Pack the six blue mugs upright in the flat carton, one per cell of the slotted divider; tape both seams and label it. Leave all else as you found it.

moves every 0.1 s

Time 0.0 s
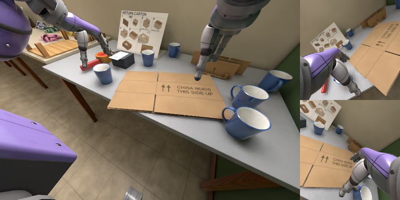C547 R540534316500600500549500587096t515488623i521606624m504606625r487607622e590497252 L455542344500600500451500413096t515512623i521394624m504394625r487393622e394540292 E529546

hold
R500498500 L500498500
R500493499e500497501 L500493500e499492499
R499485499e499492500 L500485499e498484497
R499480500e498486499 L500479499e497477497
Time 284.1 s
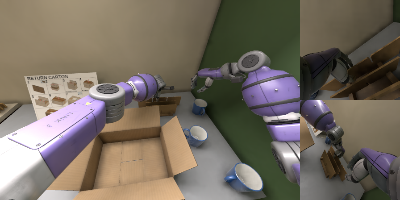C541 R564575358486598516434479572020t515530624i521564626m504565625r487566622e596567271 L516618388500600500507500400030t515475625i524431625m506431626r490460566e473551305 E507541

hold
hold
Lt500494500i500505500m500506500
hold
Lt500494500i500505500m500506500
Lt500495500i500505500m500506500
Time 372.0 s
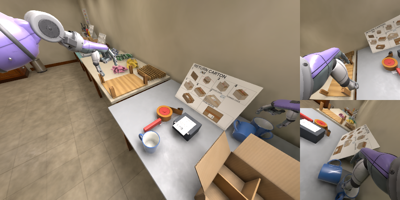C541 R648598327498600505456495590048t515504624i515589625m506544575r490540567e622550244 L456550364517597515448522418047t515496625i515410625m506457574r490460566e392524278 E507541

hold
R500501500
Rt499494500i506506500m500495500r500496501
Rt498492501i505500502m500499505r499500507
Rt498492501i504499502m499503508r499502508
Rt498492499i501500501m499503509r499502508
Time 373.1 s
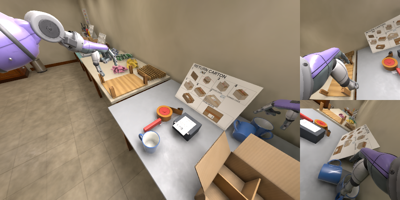C541 R648598327498600505456495590068t512491624i521599626m505550594r488545585e622550244 L456550364517597515448522418047t515496625i515410625m506457574r490460566e392524278 E507541

Rm500508508r500506508
Ri500504499m500508507r500507508
Rm500509507r500508507
Rm500510507r500508507
R500501500m500510506r500509506
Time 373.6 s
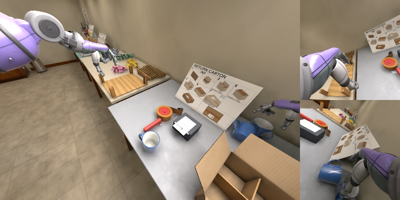C541 R648598327498600505456495590076t512491624i521603625m505562605r488555597e622550244 L456550364517597515448522418047t515496625i515410625m506457574r490460566e392524278 E507541

R499510502501497501500m500511505r500510506
R498519504501494502500m499511505r500510505
R497524506501493502500m499512504r500510505
R497525506502493501500m500509504r500508504
R498523504m500507503r500506504
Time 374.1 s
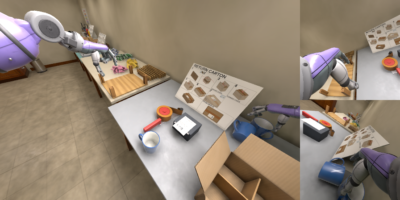C541 R647608329495600507448491585087t512491624i521603625m504581614r488572607e617553254 L456550364517597515448522417047t515496625i515410625m506457574r490460566e392524278 E507541

R498522502m500504503r500504503
R499522502m500504503r500503503
R498521501m500504503r500503503
R497513501m500504503r500503503
Rm500504503r500503503
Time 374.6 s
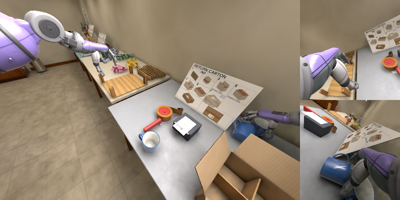C541 R646618330495600507447491585090t512491624i521603625m504588619r488577611e612555261 L456550364517597515448522417047t515496625i515410625m506457574r490460566e392524278 E507541

Rm500504502r500504503
Rm500504502r500504503
Rm500504502r500504502
Rm500504502r500504502
Rm500504502r500504502
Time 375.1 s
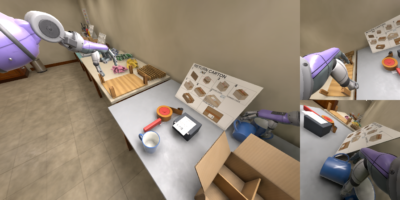C541 R646618330495600507447491585094t512491624i521603625m504596623r488585617e612555261 L456550364517597515448522418047t515496625i515410625m506457574r490460566e392524278 E507541

Rm500504502r500504502
Rm500505501r500504502
Rm500505501r500504502
Rr500504502
Rr499504501
Rr499505501
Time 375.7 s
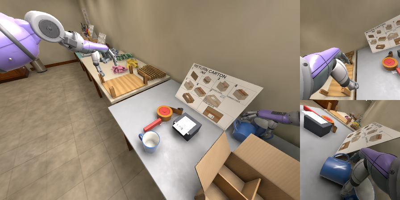C541 R646618330495600507447491585096t512491623i521603625m504603625r488593620e612555261 L456550364517597515448522418047t515496625i515410625m506457574r490460566e392524278 E507541

Rr500505501
Rr500504501
Rr500504501
Rr500505501
Rr500505500
hold
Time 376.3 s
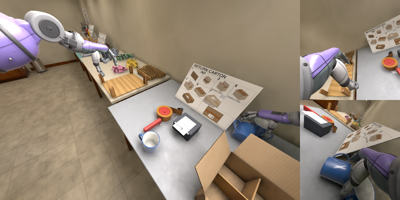C541 R646618330495600507447491585096t512491624i521603625m504603625r488602622e612555261 L456550364517597515448522418047t515496625i515410625m506457574r490460566e392524278 E507541

R501500499r500501500 L501500500
R503500496500501500500 L504500501500501500500 B500500503
R506500492500502500500 L508500502500502500500 B500500507
R510500488500502500500 L512500504500502500500 B500500511
R512500486500503500500 L516500504500503500500 B500500514
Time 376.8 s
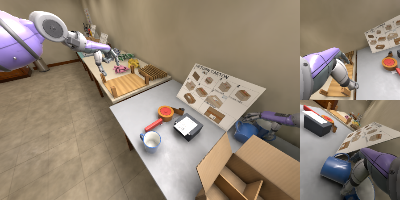C541 R649618327495600507449491586096t512491624i521603625m504603625r488603622e614556257 L459550365517597515446522419047t515496625i515410625m506457574r490460566e394524280 E507541

R513500483500503500500 L518500505500503500500 B500500517
R515500480500504500500 L521500505500504500500 B500500519
R516500478500504500500 L522500505500504500500 B500500521
R516500477500504500500 L523501505500504500500 B500500522
R515500477500504500500 L523500505500504500500 B500500522
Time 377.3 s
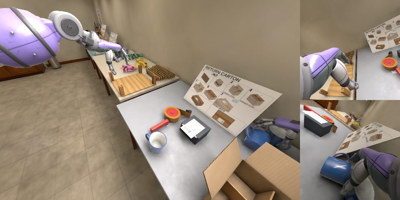C541 R656618318496600507455492589096t512491624i521603625m504603625r488603622e619557246 L469550367518597513441522422047t515496625i515410625m506457574r490460566e399523286 E507541

R515500477500504500500 L523500504500504500500 B500500521
R514500478500504500500 L521500503500504500500e511496509 B500500519
R512500480500504500500 L519500503501504500500 B500500518
R510500484500503501500 L516500503501503500500 B500500515
R507500488500502501500 L512500502500502500500 B500500511
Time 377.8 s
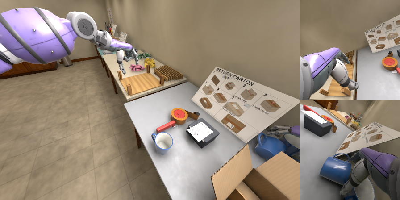C541 R663618305496600508462492592096t512491624i521603625m504603625r488603622e622557236 L481550369519597513435522427047t515496625i515410625m506457574r490460566e406522292 E507541

R505500492 L508500501 B500500508
R503500495 L505500500
hold
hold
hold
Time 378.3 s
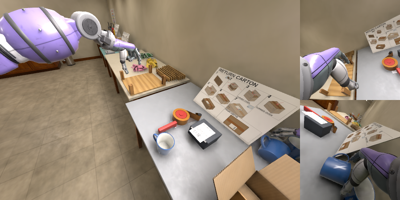C541 R665618303496600508463491592096t512491624i521603625m504603625r488603622e623556235 L483550369519597512435522428047t515496625i515410625m506457574r490460566e408522293 E507541

L500500500
R500501500
R501504499
R501506498500501500500
R501505498
R500505499
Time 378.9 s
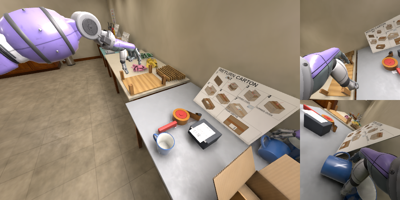C541 R665620302496600508464491593096t512491624i521603625m504603625r488603622e622557236 L483550369519597512435522428047t515496625i515410625m506457574r490460566e408522293 E507541

R499505501
R499506502
R498506502i501501499
R497506502i501502499
R498506501i502502499
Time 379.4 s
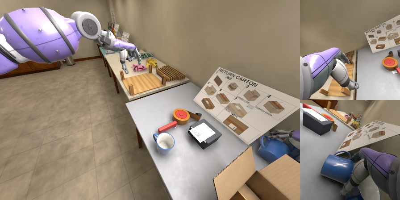C541 R664623303496600508464491593096t512491624i520603625m504603625r488603622e622559237 L483550369519597512435522428047t515496625i515410625m506457574r490460566e408522293 E507541

R498506501i501502499
R499507501i501501500
R499507500
R498507500
R498507500
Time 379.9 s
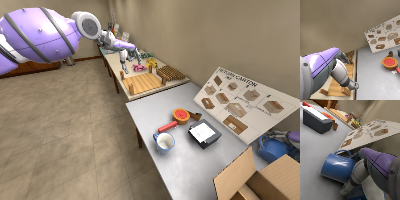C541 R663626304496600508464491593096t512491624i521606624m504603625r488603622e621560238 L483550369519597512435522428047t515496625i515410625m506457574r490460566e408522293 E507541

R498507501i500499500
R499506501
R499505500
R501500499500500500500
Ri501499500
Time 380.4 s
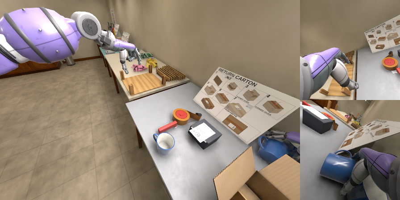C541 R663626304495599509464490593096t512491624i520605624m504603625r488603622e620561239 L483550369519597512435522428047t515496625i515410625m506457574r490460566e408522293 E507541

hold
R500501499499500499500
hold
hold
hold
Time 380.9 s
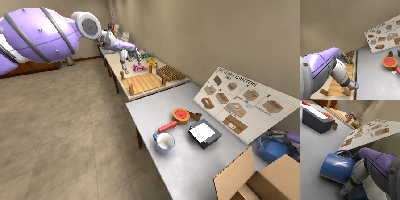C541 R663626304496600509464490593096t512491624i520604625m504603625r488603622e620561238 L483550369519597512435522428047t515496625i515410625m506457574r490460566e408522293 E507541

R502501500i500501500
R503501501
R503502502
R502503502
R501504501
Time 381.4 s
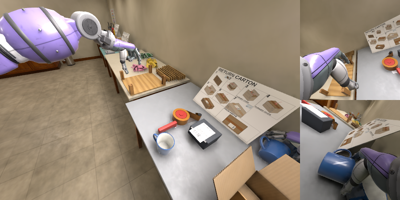C541 R664627305496600508464491593096t512491624i520605624m504603625r488603622e619560244 L483550369519597512435522428047t515496625i515410625m506457574r490460566e408522293 E507541

R500505500e494496517
Re495496514
hold
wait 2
Rt501501500i501501500
Rt502505501i501499500
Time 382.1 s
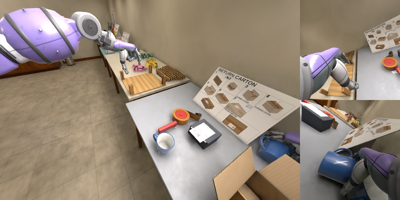C541 R664629305496600508464491593096t512491624i520606624m504603625r488603622e617559249 L483550369519597512435522428047t515496625i515410625m506457574r490460566e408522293 E507541

Rt502505501i502501499
Rt501507501i501495501
Rt501507501
Rt501506501
Rt501506500i500496501
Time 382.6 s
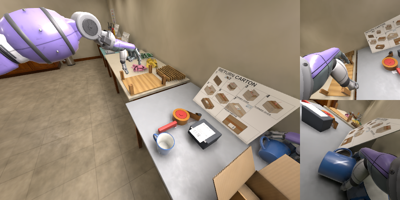C541 R664629305496600508464491593087t515501625i522602625m504603625r488603622e617559249 L483550369519597512435522428047t515496625i515410625m506457574r490460566e408522293 E507541

Rt501505500i500495501
Rt502505500i500496501
Rt503508500
Rt503510501
Ri500496501
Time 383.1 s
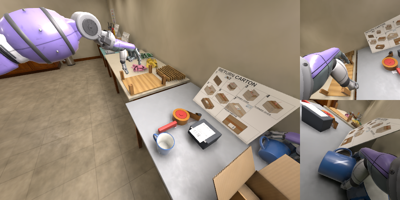C541 R664629305496600508464491593084t516503625i522602625m504603625r488603622e617559249 L483550369519597512435522428047t515496625i515410625m506457574r490460566e408522293 E507541

Ri500495501
R501497498t502507500e506505482
R499492496e511506465
R498489494e511502465
R496488495500500500500
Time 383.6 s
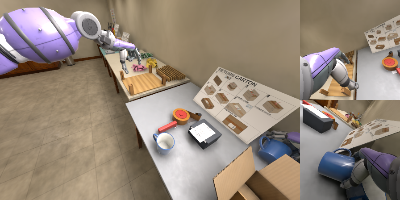C541 R664626304496600508464491593082t518505625i522602625m504603625r488603622e621560238 L483550369519597512435522428047t515496625i515410625m506457574r490460566e408522293 E507541

R495490494
R494490492
R493491490i500498500
R495494493
hold
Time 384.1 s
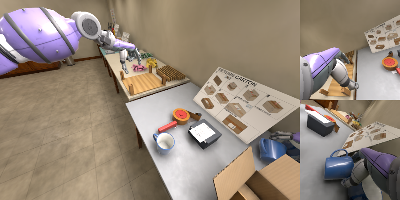C541 R661621300497600508464492593074t518511625i522597626m504603625r488603622e624557226 L483550369519597512435522428047t515496625i515410625m506457574r490460566e408522293 E507541

Ri500498501
hold
hold
hold
R503501500
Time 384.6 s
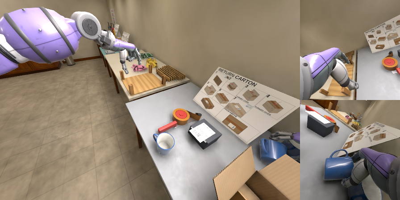C541 R661621300496600508464491593074t518511625i521596626m504603625r488603622e624557226 L483550369519597512435522428047t515496625i515410625m506457574r490460566e408522293 E507541

R507503500
R508504500
R508503499
R508501498
R507498498
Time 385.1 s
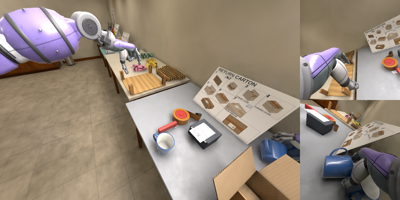C541 R665622299496600508464491593073t518511625i521595626m504603625r488603622e623558232 L483550369519597512435522428047t515496625i515410625m506457574r490460566e408522293 E507541

R505494498
R503489497
R502484496
R500481496
R498479495
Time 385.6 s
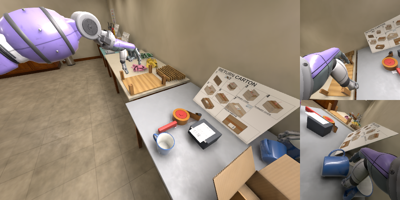C541 R666616298496600508464491593073t518511625i522595627m504603625r488603622e624555229 L483550369519597512435522428047t515496625i515410625m506457574r490460566e408522293 E507541

R497478494500501500500
R494473492500503500500
R491468490500505500500
R487466491501505500500
R485466492500505501500e501426487 Le499500500
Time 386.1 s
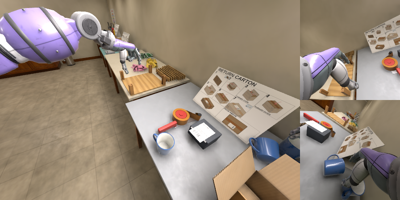C541 R663601294498600508469491595073t518511625i522594627m504603625r488603622e628535215 L483550369519597512435522428047t515496625i515410625m506457574r490460566e408522293 E507541

R486466491500506501500e495440488
R489468489500507501500e493459483
R493481491
R498493496500501500500
hold
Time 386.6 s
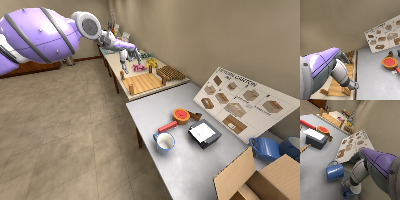C541 R658588290498600508477492597073t518511625i522594627m504603625r488603622e626515209 L483550369519597512435522428047t515496625i515410625m506457574r490460566e408522293 E507541

hold
R500500501
R498500501500500501500
R494501503501500502500
R488502507502499504500e502509498
